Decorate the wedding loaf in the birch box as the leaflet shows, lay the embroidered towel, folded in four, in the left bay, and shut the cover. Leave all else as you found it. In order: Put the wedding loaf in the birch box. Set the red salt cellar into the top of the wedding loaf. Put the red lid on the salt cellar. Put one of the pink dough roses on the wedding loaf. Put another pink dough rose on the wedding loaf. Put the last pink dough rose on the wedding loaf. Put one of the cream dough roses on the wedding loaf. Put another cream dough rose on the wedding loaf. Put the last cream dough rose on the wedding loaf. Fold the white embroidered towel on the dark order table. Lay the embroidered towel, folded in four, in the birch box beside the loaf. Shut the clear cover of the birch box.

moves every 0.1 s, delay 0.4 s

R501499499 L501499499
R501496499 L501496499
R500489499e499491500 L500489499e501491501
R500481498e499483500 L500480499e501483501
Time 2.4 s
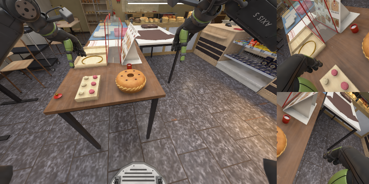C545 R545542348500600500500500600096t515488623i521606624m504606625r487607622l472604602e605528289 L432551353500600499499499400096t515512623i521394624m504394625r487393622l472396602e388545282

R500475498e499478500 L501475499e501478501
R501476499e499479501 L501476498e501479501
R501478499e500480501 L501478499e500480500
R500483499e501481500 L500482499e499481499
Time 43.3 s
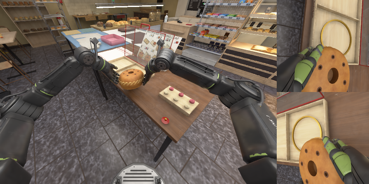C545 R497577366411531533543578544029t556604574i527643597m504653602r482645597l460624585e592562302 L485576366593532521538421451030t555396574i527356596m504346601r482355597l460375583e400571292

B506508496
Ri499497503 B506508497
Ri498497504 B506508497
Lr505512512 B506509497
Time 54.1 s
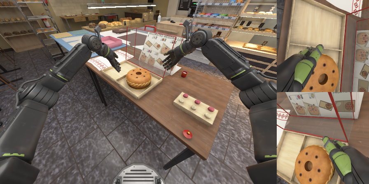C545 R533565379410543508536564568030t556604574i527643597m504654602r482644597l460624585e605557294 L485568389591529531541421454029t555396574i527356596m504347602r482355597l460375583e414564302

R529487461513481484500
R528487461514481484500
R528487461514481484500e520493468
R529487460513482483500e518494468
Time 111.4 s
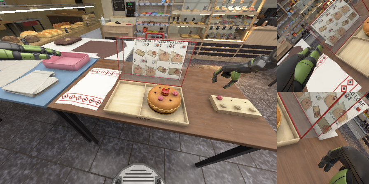C544 R620584347500600499465500594044t515517624i523576625m506576625r490540566l479539559e633560255 L419546311508598515451517415029t555396574i527356596m504347602r482355597l460375583e369553238

R502507499
hold
hold
hold
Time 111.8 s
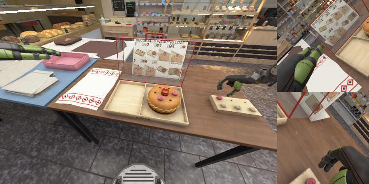C544 R631598346500600499480501598044t515517624i523576625m506576625r490540566l479539559e635561249 L419546311508598515451517414029t555396574i527356596m504347602r482355597l460375583e369553238

hold
hold
R498498500
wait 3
R500510498501501500500
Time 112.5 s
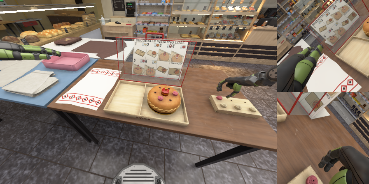C544 R632600346500600499480501598044t515517624i523576625m506576625r490540566l479539559e635561249 L419546311508598515451517415029t555396574i527356596m504347602r482355597l460375583e369553238

R501520496
R501523497
R500518499t500506500i500495500m500494500
R499511499t500512500i500489500m500488500
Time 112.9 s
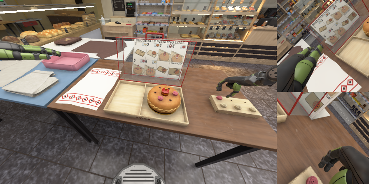C544 R631599346500600499480501598044t515517624i523576625m506576625r490540566l479539559e635561249 L419546311508598515451517415029t555396574i527356596m504347602r482355597l460375583e369553238

Ri500489500m500488500
Rt500501500i500499500m501500500
Rt501500500i500502500m500500499r500500499l500501499
R500499500r500500497l500500498
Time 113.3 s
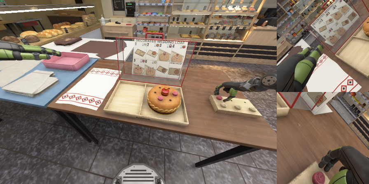C544 R631608345500600500481500598043t515518624i523575625m506575625r490540566l479539559e635562247 L419546311508598515451517415029t555396574i527356596m504347602r482355597l460375583e369553238

R500497500t500504499i500497499m500496499l500500497
R500489500r500500497l500500497
R500479500r500500497
R498473500t500503500l500501498
